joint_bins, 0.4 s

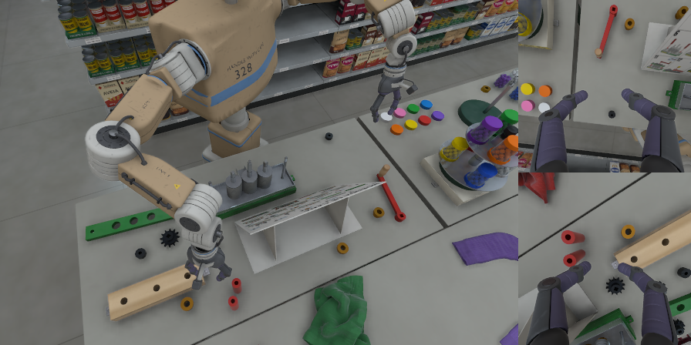R joints 123 71 -138 88 -72 0 -98, 347 -598 158, 7 -18 -98, -92 -39 1, 40, tips 0 -29 146, 0 28 146. L joints 114 6 -115 61 -67 24 -147, 544 130 277, 24 -11 -97, -43 -90 0, 51, tips 0 34 146, 0 -34 147. Torso joints 593. Base. Camera 533 -681 944, -27 47 -84, 84 54 3

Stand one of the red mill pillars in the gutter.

69 94 166 63 153 138 76 82 128 128 128 128 128 128 129 129 129 129 128 128 128 103 128 128 128 128 128 128 127 128 128 128
